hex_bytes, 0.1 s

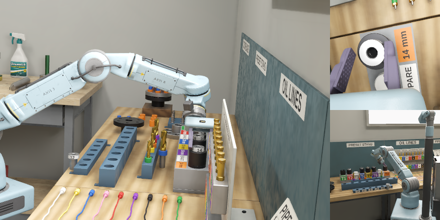R 107 423 1593, -5 77 -64, -100 0 7, 45. Base. Camera 563, 1 20 98, 100 -6 0

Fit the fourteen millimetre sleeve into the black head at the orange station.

8358137BE800800800603800800800
